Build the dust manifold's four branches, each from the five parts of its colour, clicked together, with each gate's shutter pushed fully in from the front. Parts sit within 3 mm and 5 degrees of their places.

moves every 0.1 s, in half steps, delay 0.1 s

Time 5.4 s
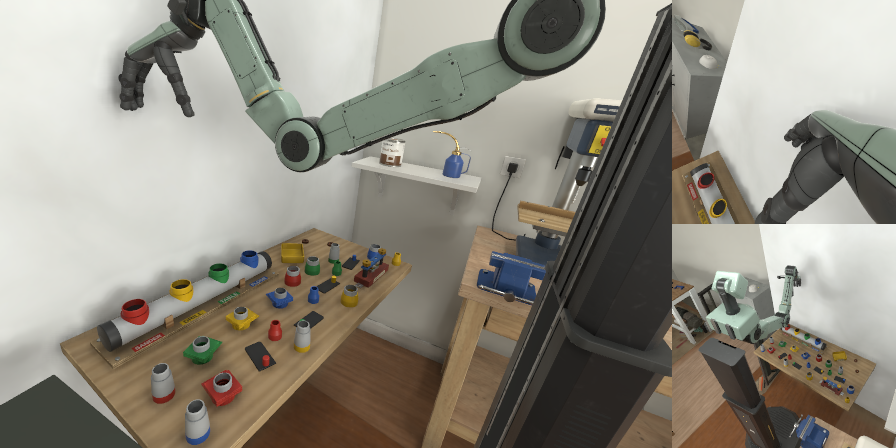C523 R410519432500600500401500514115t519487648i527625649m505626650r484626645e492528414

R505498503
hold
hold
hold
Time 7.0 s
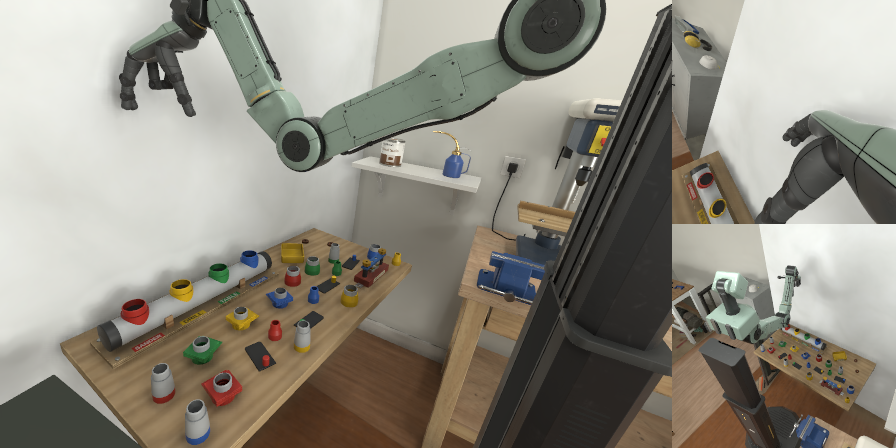C523 R412519435500600500401500515113t520489648i530620650m508623650r486549580e493528416

R546524558500506500500t500511501i500490500m500490500
R557544566500508500500t500509501i500490500m500489500
R558556563500510500500t500506500i500490500m500489500
R557564557500510500500t500503498i500490500m500489500
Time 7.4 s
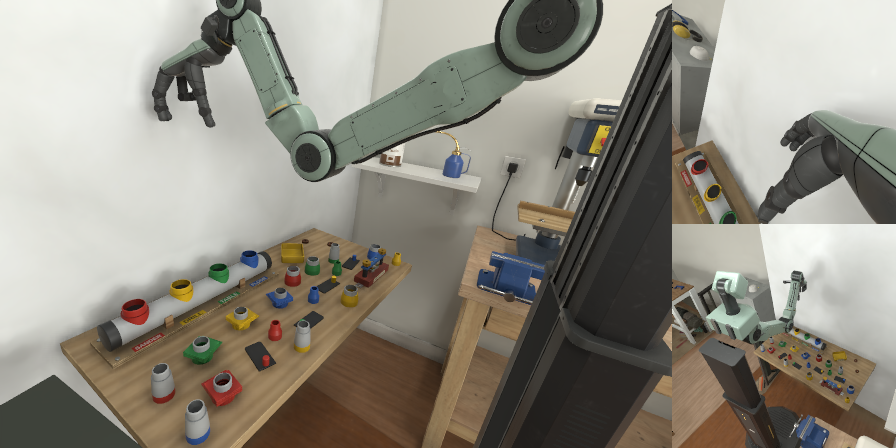C523 R423527448499600500402500521086t520502651i530606650m508609650r486549580e502537422

R556568549499508498500t500502498i500490500m500490500
R555572545499510498500t500506500i500489500m500490500
R555574543500510500500t500509500i500495500m500490500
R556576541500510500500t500510500i500496500m500495500
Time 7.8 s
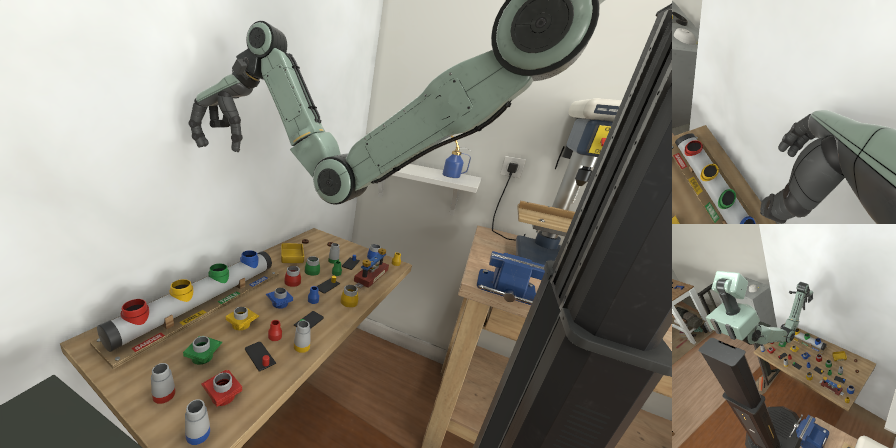C523 R436543459500600500404500528068t520508649i530594650m508596650r486549580e515549423

R554578540502510499500t500511500m500496500
R553578538501510498500t500501500
R554580533499512498500t500513499i500492499m500491498r500500497
R552582532500512500500t500501500i501500500m500499500r500500499
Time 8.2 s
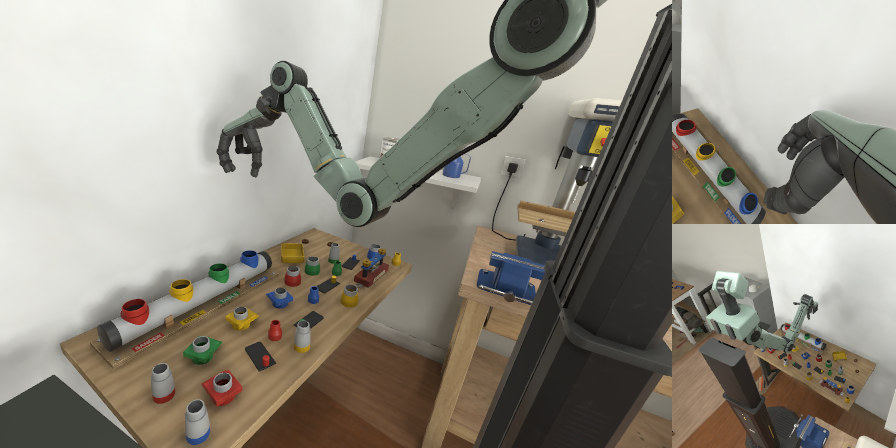C523 R448561467500600500407500536054t520517649i530590650m508590649r486549579e529560420

R552584532500510500500t500503500m500502500
R553582529502510499500i500504500m500504501r500500501
R552582525502510499500
R552584524500510500500
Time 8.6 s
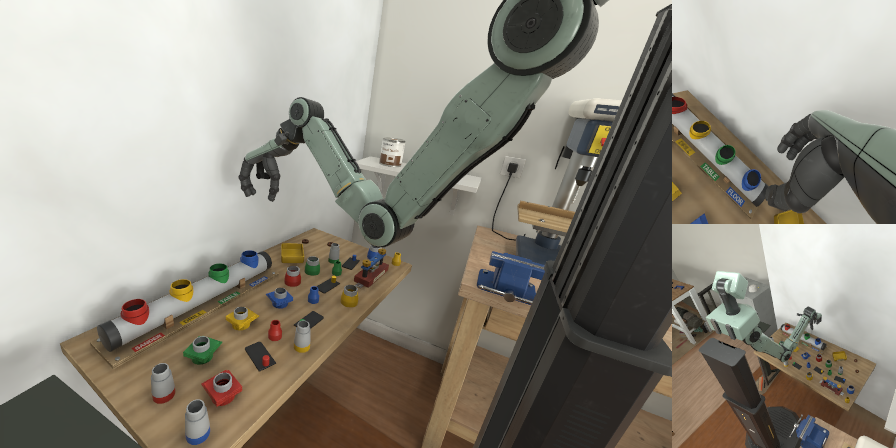C523 R460579474500600500410500543053t520520649i531592650m508592650r486549579e542568415

R550586524500512500500
R550588524502512499500
R549588522502510499500
R549588520500508500500
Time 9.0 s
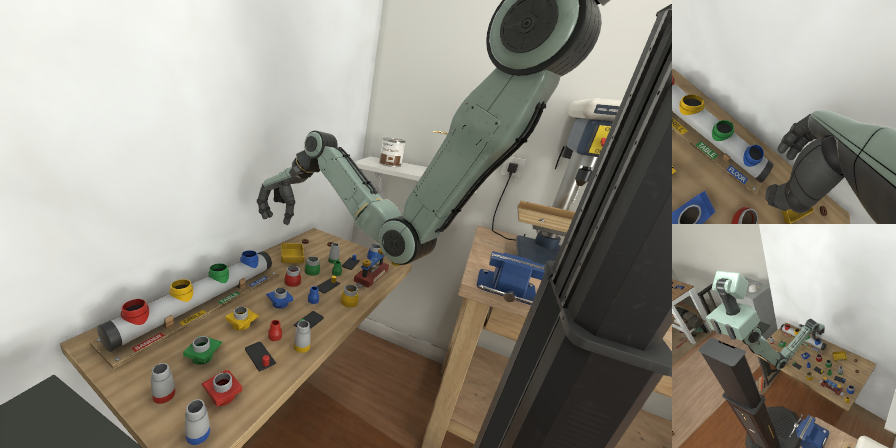C523 R471599479500600500414500550053t520520649i531592650m508592650r486549579e553573408

R546588517500508500500
R545588515502510499500
R537580513502508499500
R527568509500506500500
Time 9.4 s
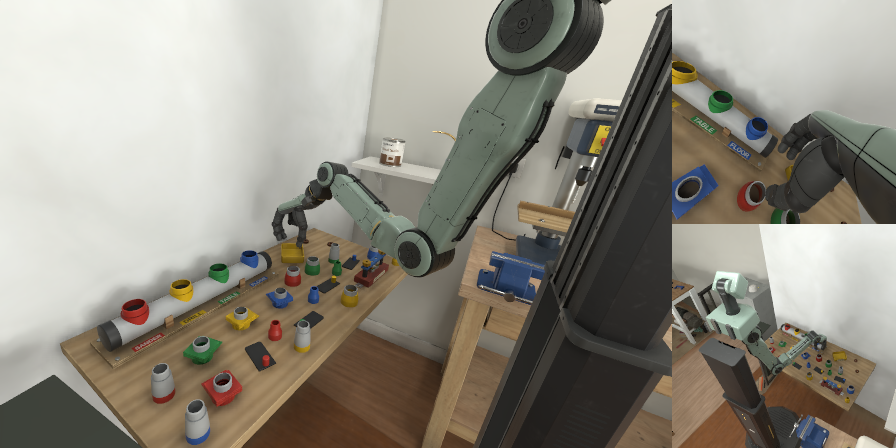C523 R481618482500600500417500556053t520520649i531592650m508592650r486549579e560575403

R518552506
R509534502502502499500
R504516501502502499500
hold
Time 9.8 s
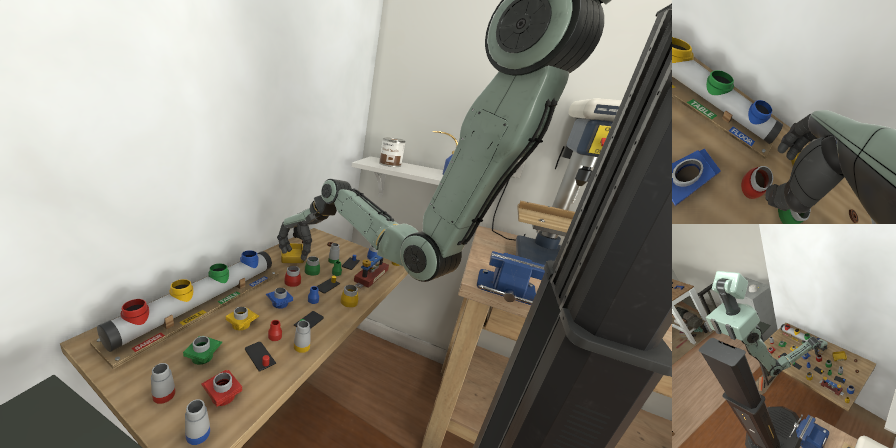C523 R483626483500600500418500557053t520520649i531592650m508592650r486549579e562576401

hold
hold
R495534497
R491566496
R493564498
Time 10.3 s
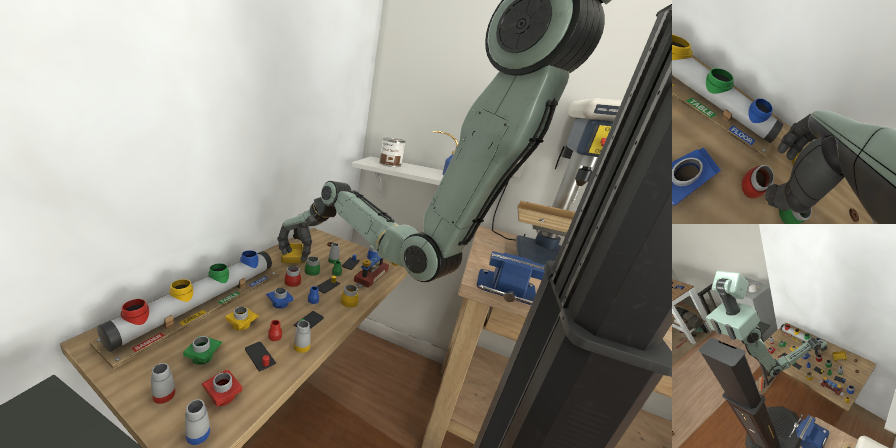C523 R483632483500600500418500557053t520520649i531592650m508592650r486549579e561576401

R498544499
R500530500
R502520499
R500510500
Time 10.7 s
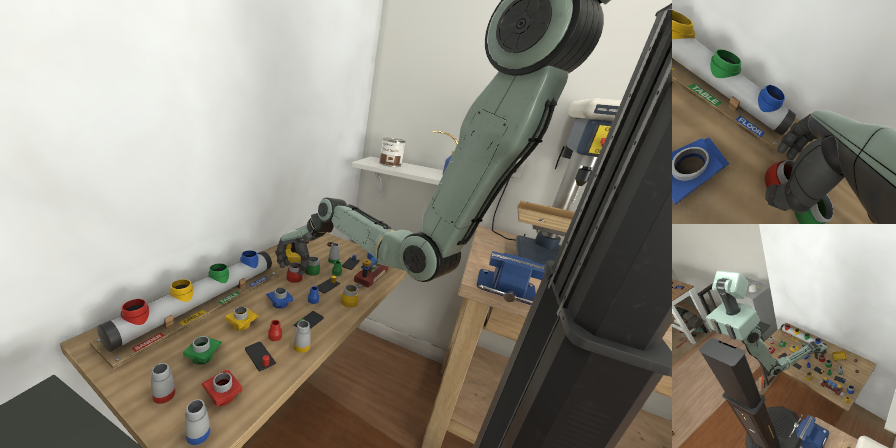C523 R482641483500600500418500557053t520520649i531592650m508592650r486549579e561576401

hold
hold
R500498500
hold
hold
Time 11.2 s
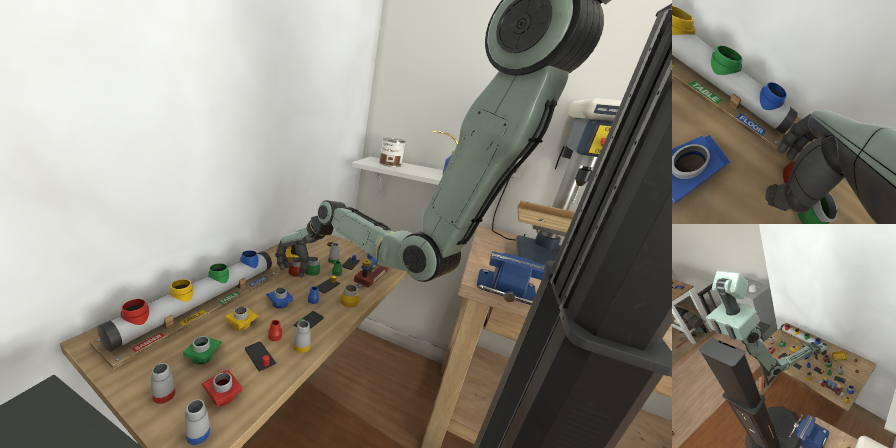C523 R482641483500600500418500557053t520520649i531592650m508592650r486549579e561576401

R500476500
R500452500
R500442500
R502444499
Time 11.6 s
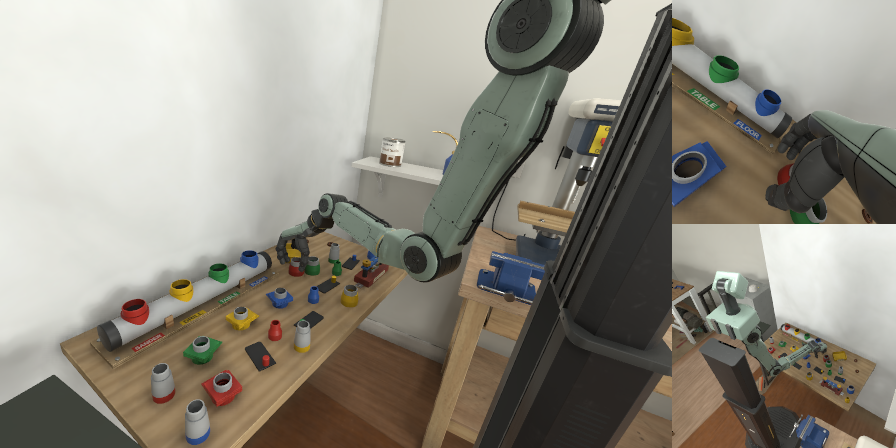C523 R482633483500600500418500557053t520520649i531592650m508592650r486549579e561576401

R500444500
R500450500
R500470500
R500490500
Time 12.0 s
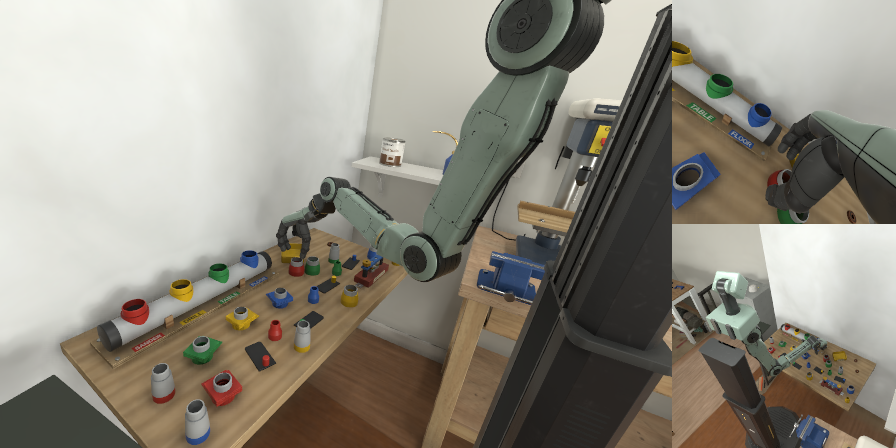C523 R482623483500600500418500557053t520520649i531592650m508592650r486549579e561576401

hold
hold
R500494525500498500500
R503492549500494500500
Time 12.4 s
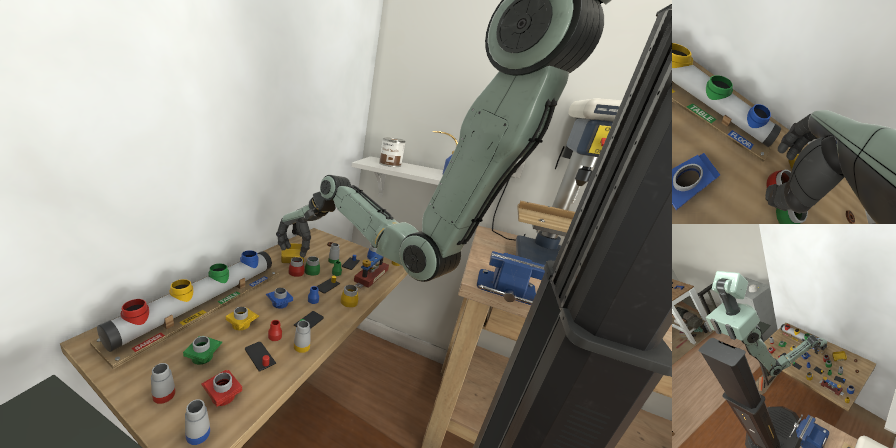C523 R482622485500600500418500557053t520520649i531592650m508592650r486549579e560576403

R505504565500490500500
R506522569500490500500
R505532548500492500500
R503532520
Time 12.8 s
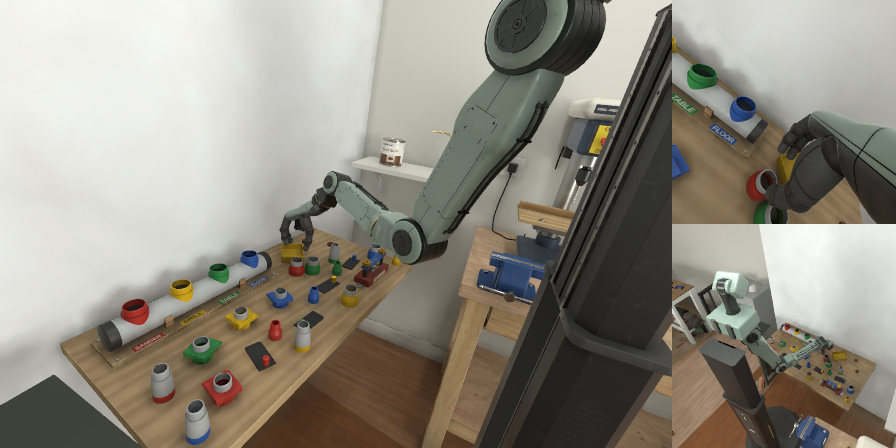C523 R483626498500600499414501551053t520520649i531592650m508592650r486549579e556572413

R501518504502498499500
R500504500
hold
hold
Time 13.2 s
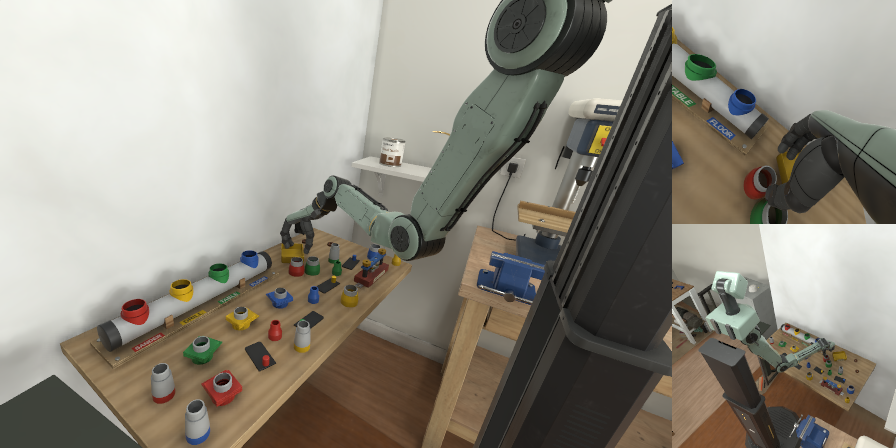C523 R484628498501600500413500550053t520520649i531592650m508592650r486549579e556572414

R498526501
R499550498
R499552498
R500540500
